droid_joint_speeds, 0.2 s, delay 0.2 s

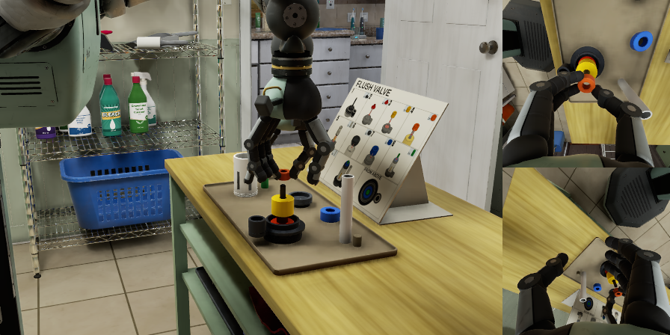R joints 121 37 -118 124 -70 16 27, 441 -170 210, 0 0 -100, -83 56 0, 58, tips 0 -38 145, 23 37 147, 0 38 147, -23 37 147. L joints 108 13 -113 103 -68 14 4, 474 32 146, -4 1 -100, 100 9 -4, 15, tips 0 17 144, 23 -12 144, 0 -16 146, -23 -78 145. Torso joints 667. Base. Camera 269 -998 469, 13 95 -29, 99 -13 -1

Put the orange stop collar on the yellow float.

[0.00, 0.01, 0.00, 0.00, 0.00, 0.00, 0.00, 0.54, 0.000, 0.000, 0.000, 0.000, 0.000, 0.000, 0.000, 0.000, 0.000, 0.000, 0.000, 0.000, -0.09, 0.00, -0.04, -0.03, 0.06, -0.09, -0.03, 1.00, 0.000, 0.000, 0.000, 0.000, 0.000, 0.000, 0.000, 0.000, 0.000, 0.000, 0.000, 0.000, 0.000, 0.000, 0.000, 0.00]
